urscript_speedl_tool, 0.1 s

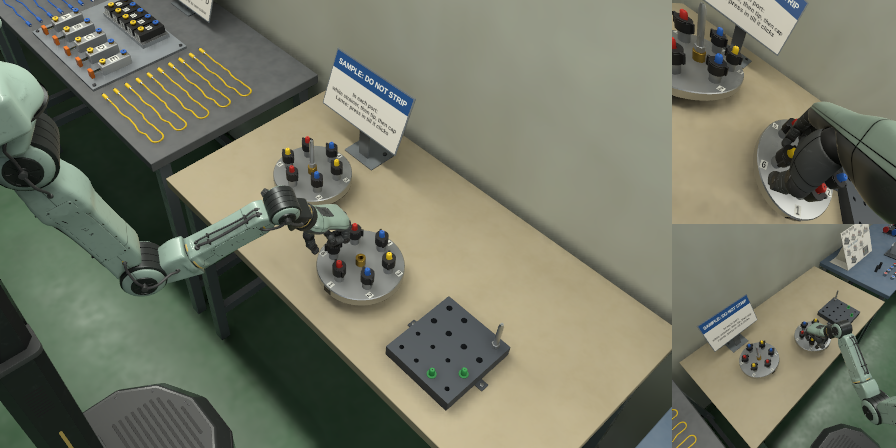R -28 1350 1112, 0 100 1, 84 0 54, 29, tips 19 23 148, 20 91 150, 8 52 89, -13 49 80. Base. Camera 2328, 0 75 66, 100 0 0

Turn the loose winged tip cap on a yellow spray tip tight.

speedl(in_tool([-0.072, -0.013, 0.003, -0.01, -0.05, 0.70]), a=5)
rq_move(191)
set_thumb([0.000, 0.000, 0.000])
set_index([-0.011, 0.004, -0.002])
set_middle([0.000, 0.000, 0.000])
set_ring([0.000, 0.000, 0.000])
set_base([0.000, 0.000, 0.00])
